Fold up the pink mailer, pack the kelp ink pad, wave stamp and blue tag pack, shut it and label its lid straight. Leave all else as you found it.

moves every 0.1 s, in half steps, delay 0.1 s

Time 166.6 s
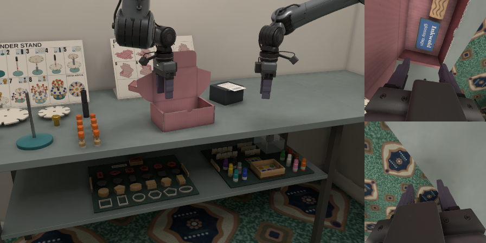C522 R574595561499600500508500600050e645503544 L480595556500600500550500413053e472526473

R423484589501482498500 L409480439500472500500
R427484593501480498500e413522569 L408482443500474500500
R429484594500478500500e420492593 L407484457497482500500
R439486601500472500500e427476593 L416488509499504502500
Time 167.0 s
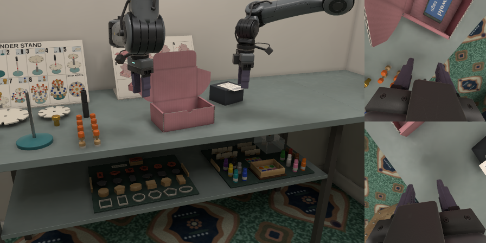C522 R557592581500600500492500600050e626507560 L459591543500600500565500424050e479527465

R448490609500464500500 L429492561500526500500
R451492611500458500500 L435492589500538500500
R460494603500458500500 L450492590499538502500
R477496563500474500500 L472496554499524502500
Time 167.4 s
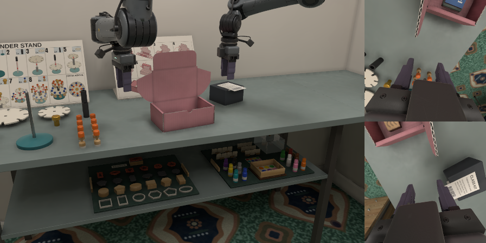C522 R547590603500600500466500594050e614504571 L446590558500600500548500412050e470525478

L492500517
hold
L501500498
R499498504502500501500
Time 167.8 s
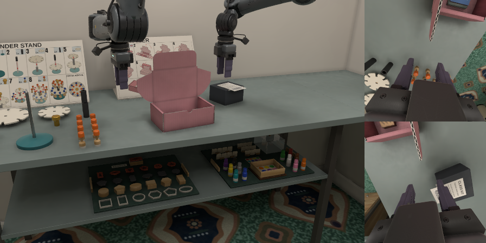C522 R546590607500600499459501591050e609502575 L444590562500600500541500409050e464523485

hold
R483500490 L518500506
R448496476 L549496522
R424492468 L570494533
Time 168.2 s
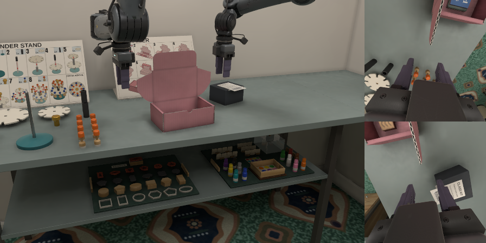C522 R540589605500600500459500591050e605503575 L449589564500600500541500409050e466523486

R420492467 L578492536
R440494473500500500460 L561494526500500500460
R472498487500500500460 L529498512500500500460
R494500498500500500460 L506500502500500500460
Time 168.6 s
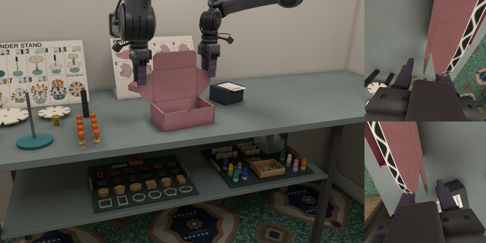C522 R528588600500600500459500591050e596504575 L461588570500600500541500409050e470523489

R500500500
R502500501500500500460 L500500500501500498460
R503500500500500500471 L500502500501500498471
R500500500
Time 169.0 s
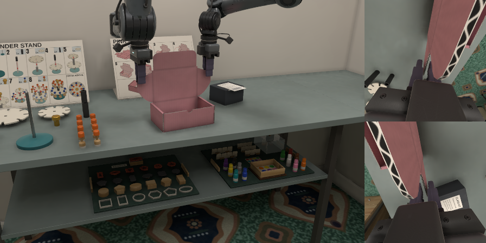C522 R528588600500600500459500591010e596504575 L461588570500600500541500409010e470523489

hold
hold
hold
R502500494500516500500 L502500494499486502500
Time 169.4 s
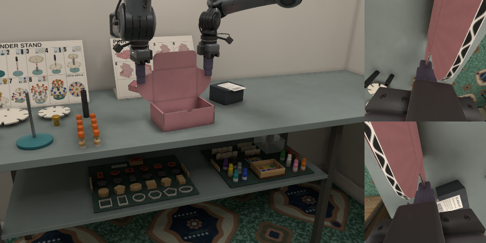C522 R528588600500600500459500591002e596504575 L461588570500600500541500409002e470523489

R506500482500544500500e509506494 L509500484499458502500
R506500472500566500500e513498502 L518500476500434500500
R504500465500578500500e512488511 L525500474500420500500
R496500465500584500500e505484516 L530500477498414499500
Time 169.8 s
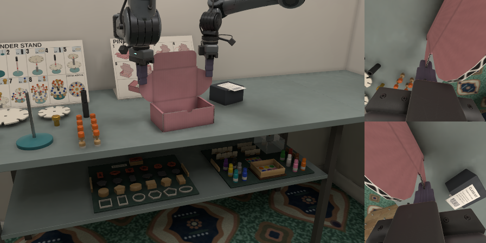C522 R529588595500600500495500600001e598505575 L464588566500600501572500430002e474525484

R491500463498588499500e496496505 L535500484498412499500
R484500465498590499500 L537500491498410499500
R477500468500592500500 L539500495500410500500
R473500472500590500500 L539500502500412500500
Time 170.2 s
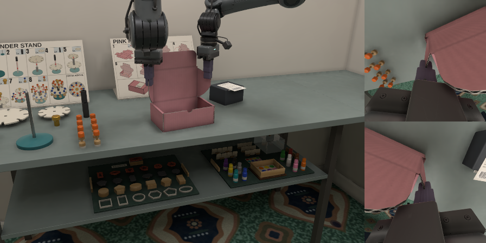C522 R527588588500600500559500580001e598504575 L471588563500600500600500492002e479526476

R470500477500586500500 L537500508498414499500
R478506479508566506500 L530504503510434503500
R495516476526530515500 L520514487527470510500
R509522472535506516500 L516522475536494515500
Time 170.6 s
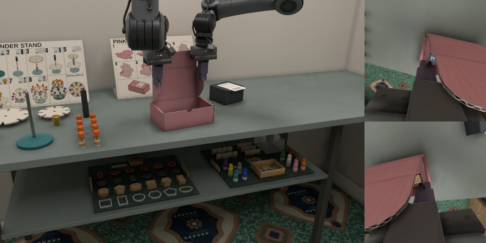C522 R522590582496599510593500537001e599511566 L478590563495599509589500546002e473527468

R510522473534500515500 L515522476535500514500
R507522480531500516500 L513520482530502513500e398474473
R504522481529500514500 L512522484530502513500e414474491
R504524481528498513500 L512524484530502513500e438478503
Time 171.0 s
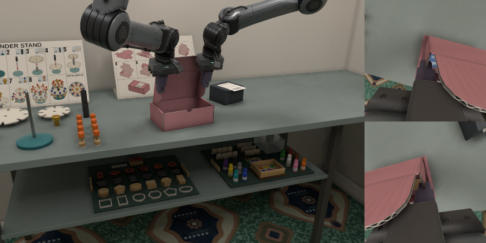C522 R524594578486594532593502536001e611509566 L481594558485594531588498547002e455523461

R504524481528498513500 L509524484529504512500e464486511
R506526485527498510500 L510524487528504513500e486494512
R506530485529498512500e430494523 L508528489529502514500e505504514
R507532488533498512500e414512501 L507530490532502514500e522510511
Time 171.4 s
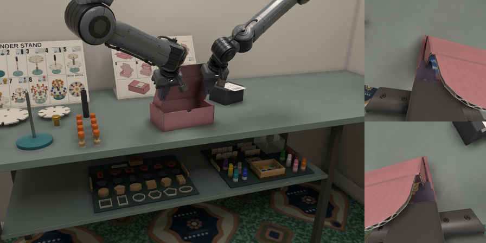C522 R525599574477582552593504536001e606501576 L482599555476582552589497546002e446519462

R506530489532498511500e414524481 L506530489529502514500e532514507
R504518495518498506500 L505518494518502509500
R500506500506500502500
L500500503498500499500
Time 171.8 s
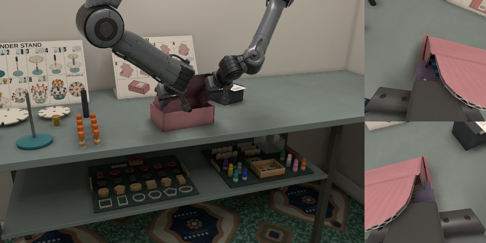C522 R526604572470569566592504538001e590505575 L483604553470569566590496544002e451522464

R499500502
L500500500500500500514
hold
hold
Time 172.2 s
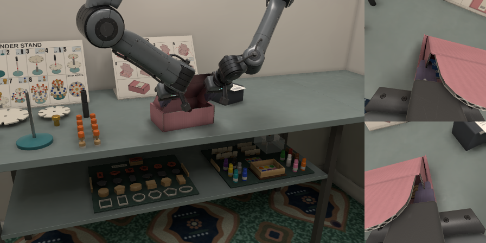C522 R526604573471570565593504538001e590505575 L483604553470569566589496545002e451522464

hold
hold
hold
L502496497
